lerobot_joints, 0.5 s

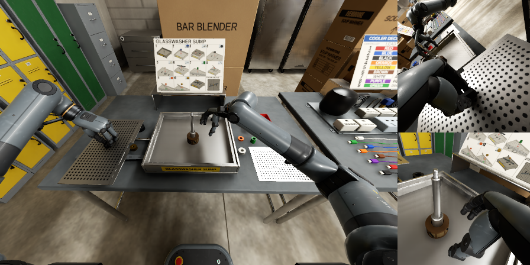R joints 42 44 -38 107 60 -64 41, 602 -40 120, -16 38 -91, 93 38 -1, 68, tips 17 5 124, 27 89 125, 6 88 125, -13 40 66. L joints 19 68 1 97 110 -100 -68, 490 376 142, 0 -2 -100, 3 100 -2, 8, tips 16 -35 123, 25 -59 125, 6 -59 124, -13 -42 57. Torso joints 597. Base. Head 0 45. Camera 132 0 555, 71 0 -71, 0 -100 0
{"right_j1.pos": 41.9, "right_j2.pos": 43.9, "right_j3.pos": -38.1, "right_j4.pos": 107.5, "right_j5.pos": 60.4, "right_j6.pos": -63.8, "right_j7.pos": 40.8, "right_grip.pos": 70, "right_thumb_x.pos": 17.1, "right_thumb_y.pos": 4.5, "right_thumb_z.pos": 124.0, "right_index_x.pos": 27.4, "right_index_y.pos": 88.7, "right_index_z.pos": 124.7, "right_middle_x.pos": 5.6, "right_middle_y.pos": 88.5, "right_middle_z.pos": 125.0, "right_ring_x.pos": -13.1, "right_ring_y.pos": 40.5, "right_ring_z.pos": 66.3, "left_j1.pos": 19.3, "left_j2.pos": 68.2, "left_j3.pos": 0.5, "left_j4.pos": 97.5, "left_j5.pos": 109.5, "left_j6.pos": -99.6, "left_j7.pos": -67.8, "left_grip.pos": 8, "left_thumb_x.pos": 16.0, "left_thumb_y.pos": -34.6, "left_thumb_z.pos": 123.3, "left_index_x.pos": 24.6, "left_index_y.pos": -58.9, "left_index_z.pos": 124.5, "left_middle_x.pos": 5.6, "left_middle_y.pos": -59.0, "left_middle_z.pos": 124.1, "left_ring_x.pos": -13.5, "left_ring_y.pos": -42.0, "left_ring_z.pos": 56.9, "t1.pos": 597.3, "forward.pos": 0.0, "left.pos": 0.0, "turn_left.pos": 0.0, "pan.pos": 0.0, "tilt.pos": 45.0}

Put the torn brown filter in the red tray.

{"right_j1.pos": 44.0, "right_j2.pos": 40.0, "right_j3.pos": -39.8, "right_j4.pos": 103.4, "right_j5.pos": 60.3, "right_j6.pos": -62.3, "right_j7.pos": 39.6, "right_grip.pos": 70, "right_thumb_x.pos": 17.0, "right_thumb_y.pos": 4.8, "right_thumb_z.pos": 124.0, "right_index_x.pos": 27.8, "right_index_y.pos": 88.8, "right_index_z.pos": 124.7, "right_middle_x.pos": 5.6, "right_middle_y.pos": 88.7, "right_middle_z.pos": 125.0, "right_ring_x.pos": -13.2, "right_ring_y.pos": 40.4, "right_ring_z.pos": 66.4, "left_j1.pos": 19.4, "left_j2.pos": 68.2, "left_j3.pos": 0.6, "left_j4.pos": 97.5, "left_j5.pos": 109.6, "left_j6.pos": -99.7, "left_j7.pos": -67.7, "left_grip.pos": 0, "left_thumb_x.pos": 20.4, "left_thumb_y.pos": -65.6, "left_thumb_z.pos": 108.7, "left_index_x.pos": 23.6, "left_index_y.pos": -42.8, "left_index_z.pos": 117.7, "left_middle_x.pos": 5.6, "left_middle_y.pos": -44.9, "left_middle_z.pos": 117.1, "left_ring_x.pos": -13.2, "left_ring_y.pos": -41.3, "left_ring_z.pos": 57.3, "t1.pos": 597.4, "forward.pos": 0.0, "left.pos": 0.0, "turn_left.pos": 0.0, "pan.pos": 0.1, "tilt.pos": 44.9}
